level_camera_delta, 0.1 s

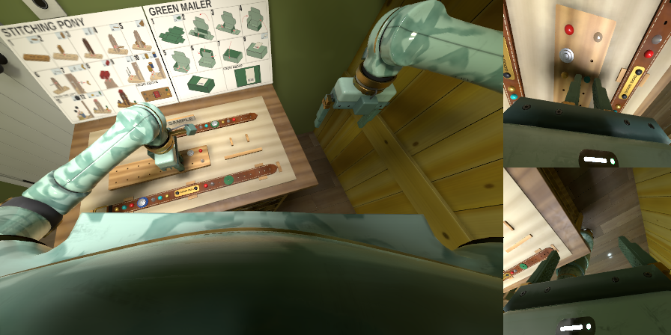R 242 370 298, 0 100 -1, 100 0 -1, 110. L -239 507 238, 0 100 0, 27 0 -96, 22. Base. Camera 1398, 0 92 40, 100 0 0

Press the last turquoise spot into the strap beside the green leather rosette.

R500500500 L500507499500500500500 B500500500
